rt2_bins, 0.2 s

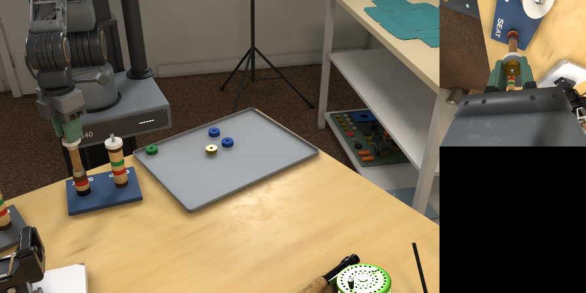R 412 -91 182, 0 0 -100, 88 47 0, 27. Base. Camera 1396 -93 729, -79 28 -55, 36 93 -4

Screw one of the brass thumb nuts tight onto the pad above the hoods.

0 128 128 128 128 128 46 197 128 128 128
